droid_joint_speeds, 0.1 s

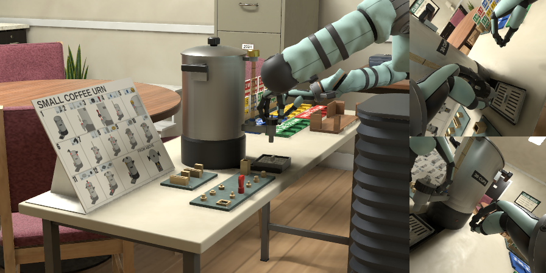R joints 23 45 -53 114 -4 -45 92, 451 -94 132, 38 38 -84, 86 18 47, 0, tips 11 37 105, 21 40 102, 2 41 103. L joints 53 39 -67 114 52 -87 88, 428 43 148, -1 0 -100, -92 38 1, 42, tips 12 -12 104, 20 -66 105, 5 -67 106. Torso joints 310. Base. Camera -286 1744 548, 47 -85 -24, -88 -48 0

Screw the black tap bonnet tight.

[0.00, 0.00, 0.00, 0.00, 0.00, 0.00, 0.00, 1.00, 0.000, 0.000, 0.000, 0.000, 0.000, 0.000, 0.000, 0.000, 0.000, -0.31, -0.83, 0.38, -0.33, 0.43, -2.33, 2.41, 0.48, 0.000, 0.000, 0.000, 0.000, 0.000, 0.000, 0.000, 0.000, 0.000, 0.000, 0.000, 0.000, 0.00]
